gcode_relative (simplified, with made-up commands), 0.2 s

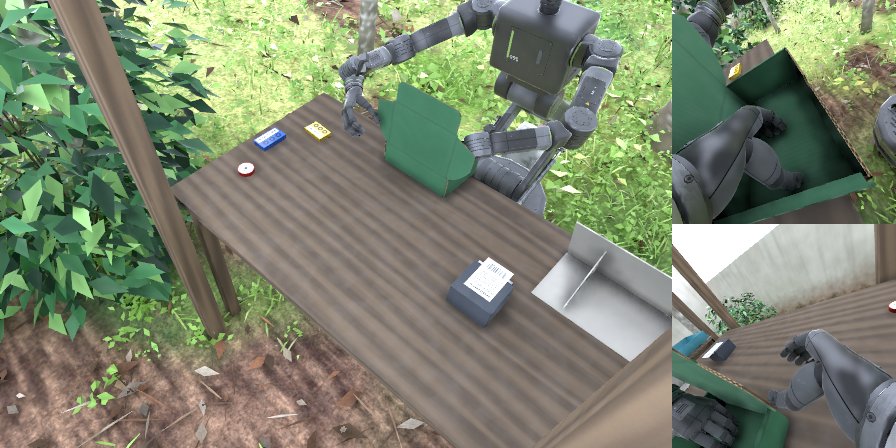R 719 -172 943, 2 90 -43, 100 0 5, 56, tips 14 11 124, 21 83 125, 4 83 125, -13 83 122, -28 85 109. L 594 49 817, -15 -3 -99, -8 100 -2, 74, tips 16 -1 124, 21 -90 125, 5 -90 124, -12 -91 122, -28 -93 108. Base. Camera 1620 612 1898, -44 -46 -77, -72 70 -1

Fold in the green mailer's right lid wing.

T1 G91 G1 X-24.9 Y9.7 Z0.4 A0.1 B0.0 C-0.1 S57.5
T2 G91 G1 X-0.3 Y-0.3 Z0.3 A0.0 B0.0 C0.0 S71.0
